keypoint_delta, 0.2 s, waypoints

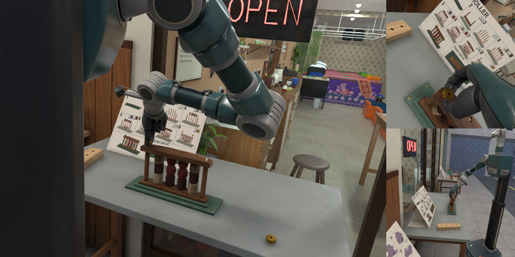R -121 327 926, -2 100 -3, 0 3 100, 18, tips 15 31 124, 24 65 125, 6 64 125, -10 42 56, -22 41 51. Base. Camera 504, 3 28 96, 100 -9 0

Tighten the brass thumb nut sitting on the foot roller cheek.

R500500501490500518509499484t501512497i499494499m500494498r500500500l500500500 B500500500
